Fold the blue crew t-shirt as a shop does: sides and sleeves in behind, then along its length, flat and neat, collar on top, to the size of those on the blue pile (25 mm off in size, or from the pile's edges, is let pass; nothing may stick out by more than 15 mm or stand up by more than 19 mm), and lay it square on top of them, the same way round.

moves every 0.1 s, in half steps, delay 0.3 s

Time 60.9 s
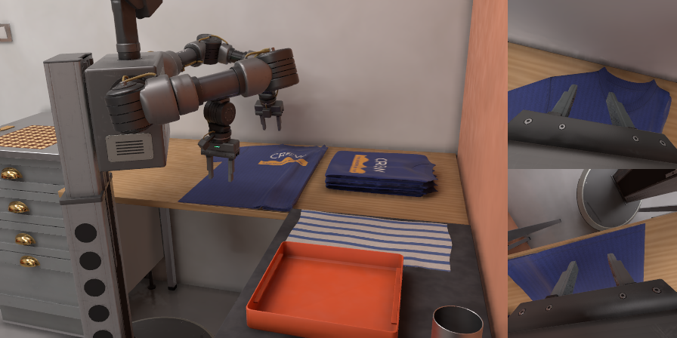C520 R468642619496600507405494530055e513552574 L513641764511593535595500470055e453555754

R481508503 L483508504
R491504501 L491504501
R497502499
hold
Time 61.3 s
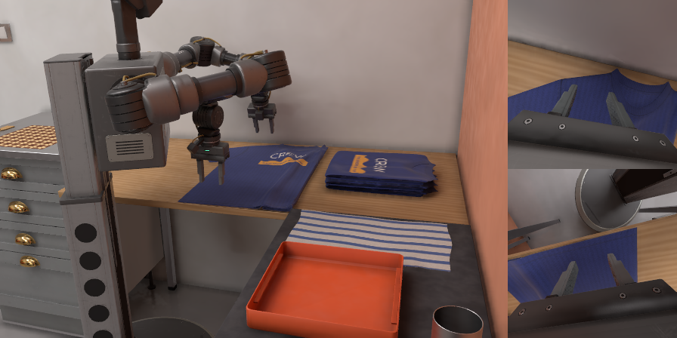C520 R461645621498600506405496530055e509554584 L507645766510594533595500470055e446557757

hold
R498514501498500497500e491498518 L500512500
R498530501497500492500e486510529 L500528500
R498538501 L498540501e506514498
R500540500 L498542501
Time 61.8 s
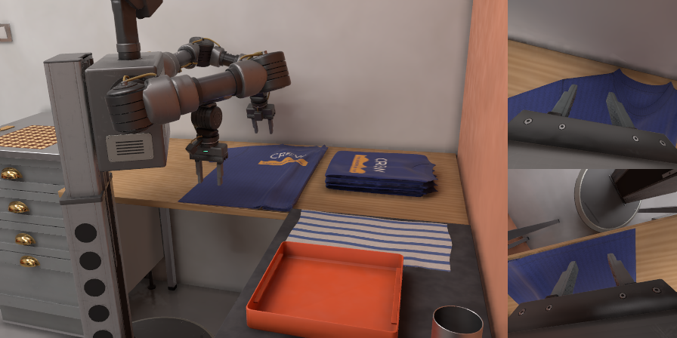C520 R460646621498600506405496530055e508555586 L506645767510594533595500470055e445558758

R502538499 L502536499
R501536497 L501534497
R499528498 L499528498
R498522501 L498522501
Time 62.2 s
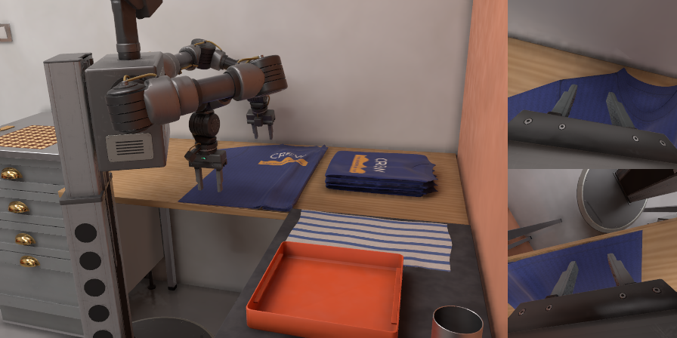C520 R460653622501600505405500530055e507559589 L506652767510594533595500470055e446560757

R500518500 L500518500
R500514500 L502512499
R500510500 L499508498
R499506498 L499506498
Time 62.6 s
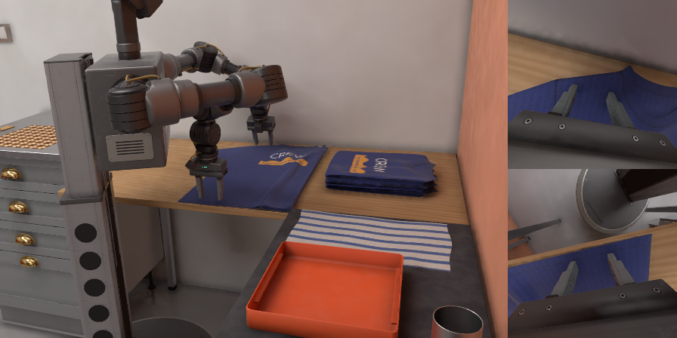C520 R460659621501600505405500530055e507565590 L506658767510594533595500470055e448563757

R499504498
L500504500
hold
R500504500500500500494 L500502500500500500495
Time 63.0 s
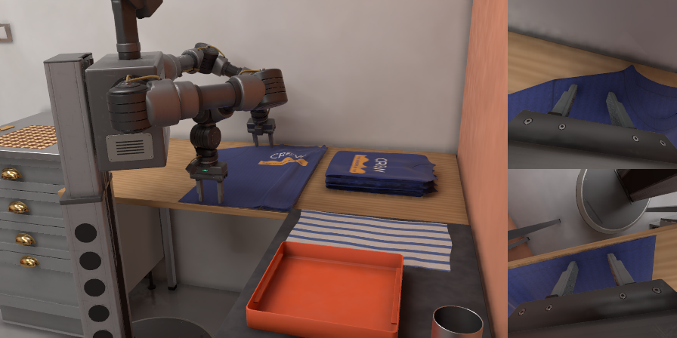C520 R460661621501600505405500530055e507567590 L506661767510594533595500470055e448564757

hold
hold
R499504498500500500490
hold
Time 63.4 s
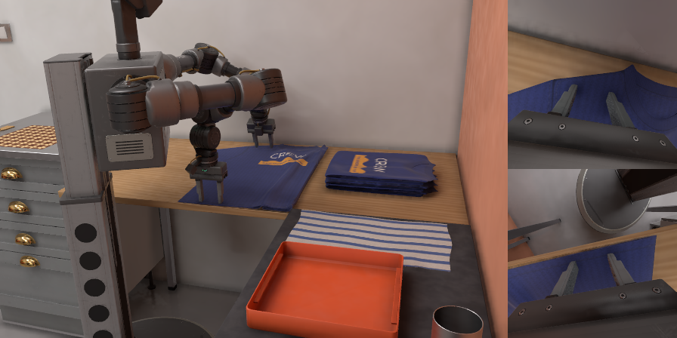C520 R460662621502600505405500530055e506567590 L506661767511594533595500470055e448564757

R502504499500500500510
hold
hold
hold
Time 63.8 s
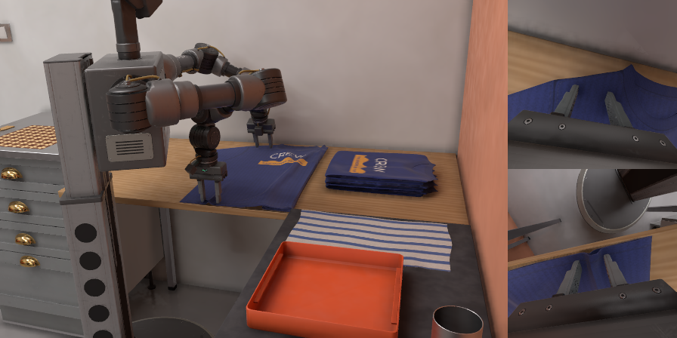C520 R460662621502600506405500530042e506567590 L506661767511594533595500470050e448564757

hold
R499504498498500501495 L500504500500500500497
hold
R500504500500500500494 L500502500
hold
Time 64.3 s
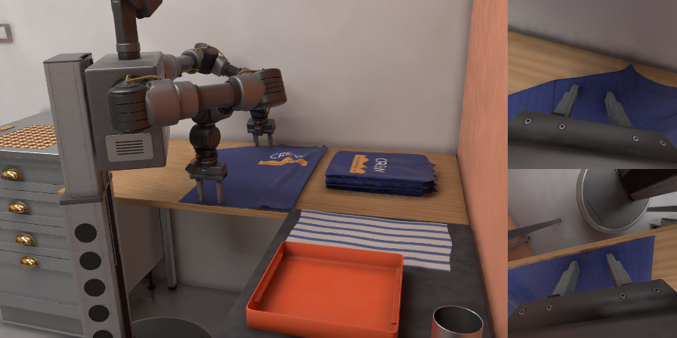C520 R460662621502600505405500530051e506567590 L506661767511594533595500470050e448564757

R502504499500500500497 L500502500498500501496
hold
hold
hold
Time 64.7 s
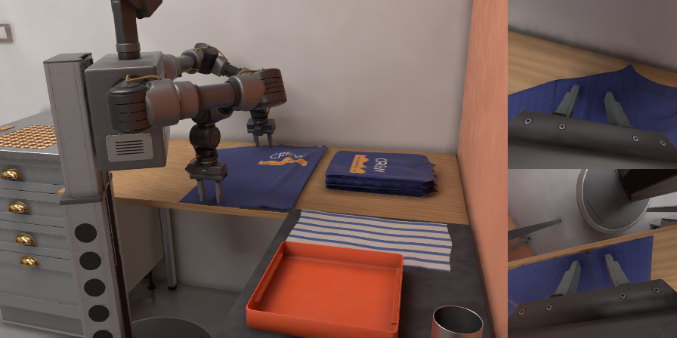C520 R460662621502600505405500530043e506567590 L506661766511594533595500470044e448564757

R500504500500500500497 L500502500500500500497
hold
hold
hold
R500504500500500500495 L498502501500500500496
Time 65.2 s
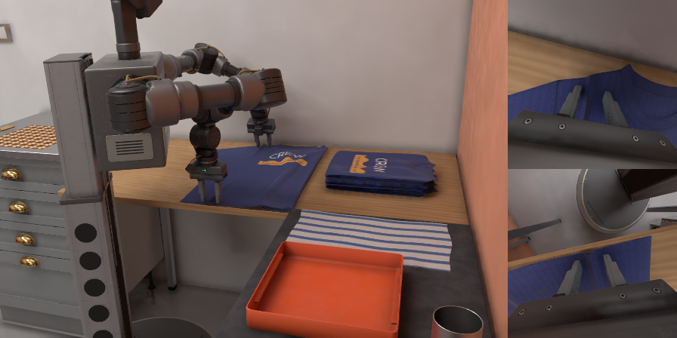C520 R460662621502600505405500530040e506567590 L506661766510594533595500470041e448564757

hold
hold
hold
R499504498500500500497 L500502500501500502496
hold
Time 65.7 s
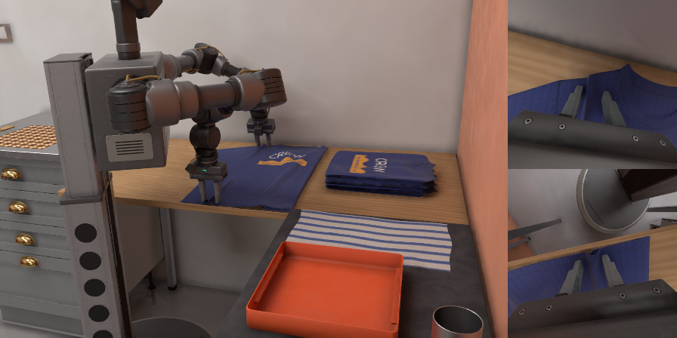C520 R460662621502600505405500530036e506567590 L506661766511594533595500470037e448564757

L501502502500500500500
hold
R502504499500500500496 L500502500500500500497
hold
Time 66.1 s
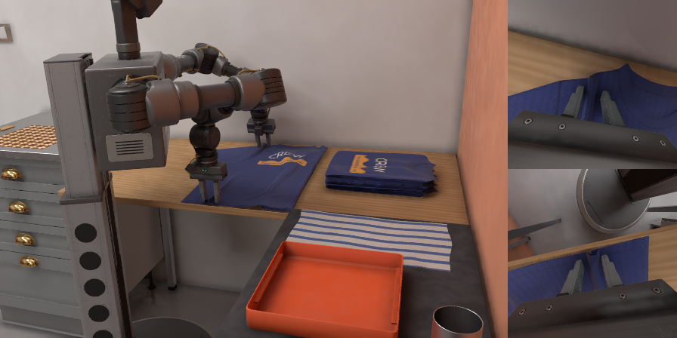C520 R460662621502600505405500530033e506567591 L506661766510594533595500470033e448564757

hold
hold
R500504500500500500497 L500502500500500500496
hold
hold
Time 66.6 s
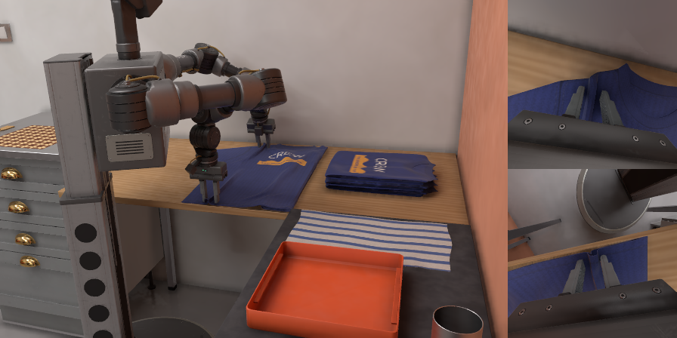C520 R460662621502600505405500530029e506567590 L506661766510594533595500470030e448564757

hold
R499504498500500500495 L500502500500500500497
L500502500500500500506
hold
hold
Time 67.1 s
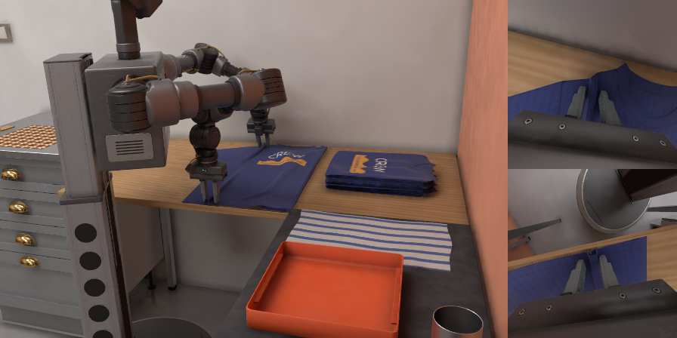C520 R460662621502600505405500530027e506567590 L506661766510594533595500470026e448564757

R502504499498500501497 L501502502500500500497
hold
R500504500500500500500
hold
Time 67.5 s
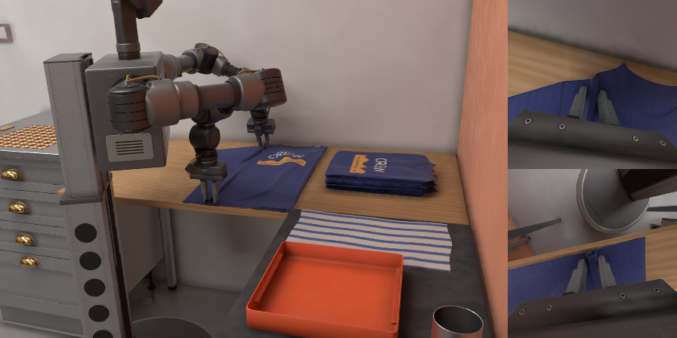C520 R460662621502600505405500530022e506567590 L506661766510594533595500470022e448564757

R499504498500500500496 L498502501500500500496
hold
hold
hold
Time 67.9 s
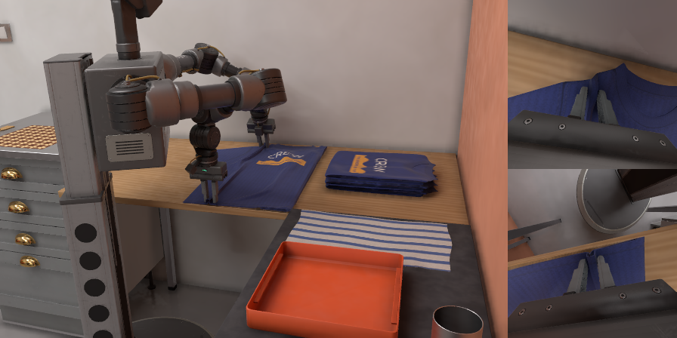C520 R460662621502600505405500530016e506567590 L506661766511594533595500470016e448564757

R502504499500500500496 L500502500500500500496
hold
hold
hold
R499502498500500500494 L500502500501500502494
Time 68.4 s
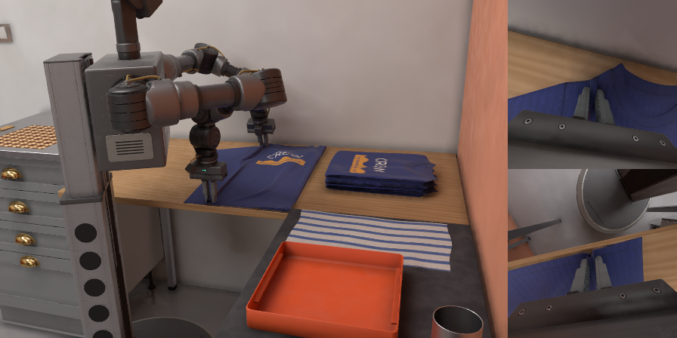C520 R460662621502600505405500530012e506567590 L506661766511594533595500470012e448564757

R499502498500500500494 L500502500501500502494
R500504500
hold
hold
